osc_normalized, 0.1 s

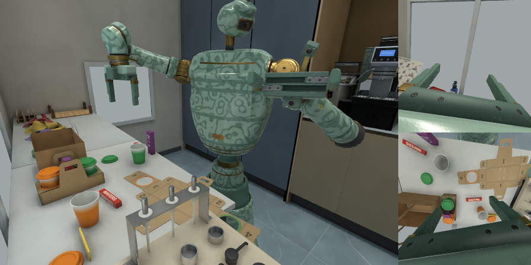R 465 -242 333, 0 0 -100, 0 100 0, 110. L 603 317 438, 98 -1 21, 0 -100 -5, 110. Base. Camera 967 355 456, -83 -46 -32, -49 87 1

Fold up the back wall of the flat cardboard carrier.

[0.000, 0.000, 0.000, 0.000, 0.000, 0.000, -1.00, 0.000, 0.000, 0.000, 0.000, 0.000, 0.000, -1.00, 0.000, 0.000, 0.000]
